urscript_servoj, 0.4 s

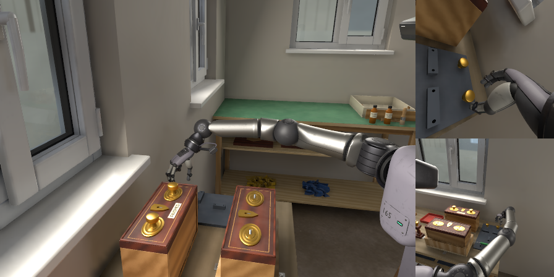R joints 97 54 73 38 -54 -58 -44, 616 -443 81, 0 0 -100, 95 31 0, 45, tips 12 10 105, 20 68 105, 6 69 105, -8 34 55. Torso joints 680. Base. Camera 676 578 603, -14 -93 -34, -99 15 0
servoj([1.6996, 0.9450, 1.2771, 0.6581, -0.9463, -1.0048, -0.7604])
rq_move(111)
set_thumb([0.012, 0.010, 0.105])
set_index([0.020, 0.068, 0.105])
set_middle([0.006, 0.069, 0.105])
set_ring([-0.008, 0.034, 0.055])
set_torso([0.680])
set_base([0.000, 0.000, 0.0000])

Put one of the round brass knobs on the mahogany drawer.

servoj([1.6813, 0.9403, 1.2784, 0.6494, -0.9367, -0.9933, -0.7650])
set_thumb([0.012, 0.011, 0.105])
set_middle([0.006, 0.068, 0.105])
set_base([0.000, 0.000, -0.0001])
